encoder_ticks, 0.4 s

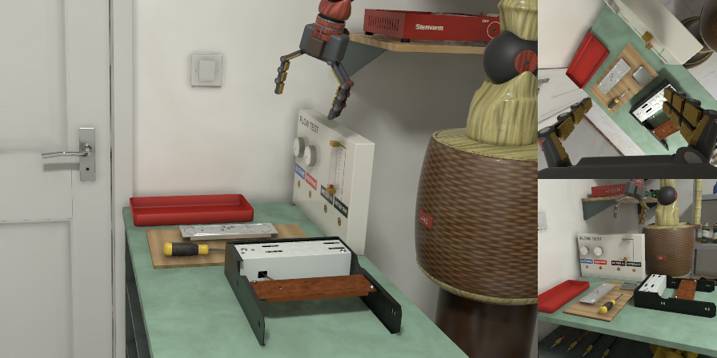R joints 6 -4 23 119 -21 33 -35, 481 -103 361, 15 -22 -96, -70 66 -26, 132. Torso joints 418. Camera 976 1344 620, -27 -92 -27, -96 26 5
2118,2008,2308,3398,1805,2428,1647,132,418

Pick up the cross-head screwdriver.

2137,2021,2365,3416,1933,2265,1797,132,418
